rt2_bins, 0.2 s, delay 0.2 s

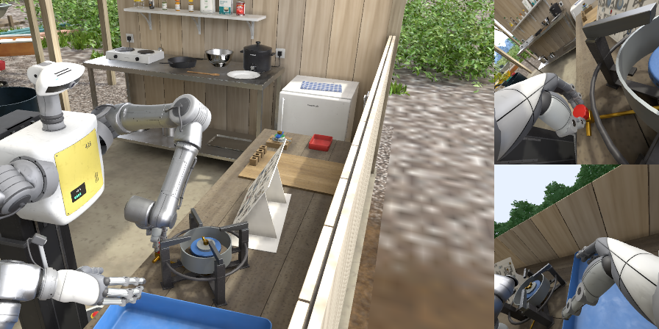R 436 -356 251, 20 84 -50, 97 -24 0, 104, tips 9 -10 133, 25 113 135, 7 113 135, -11 113 131. L 369 -6 71, -1 0 -100, 20 -98 0, 24, tips 15 -30 133, 29 -70 135, 12 -72 135, -11 -47 60. Base. Camera 881 -1022 933, -19 87 -45, 97 22 3

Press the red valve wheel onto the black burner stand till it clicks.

0 128 128 128 128 128 128 1 128 128 128 128 128 128 128 128 128 128 128 128 129 127 129 128 128 128 191 127 136 130 129 124 129 130 124 129 128 128 128 128 128 128
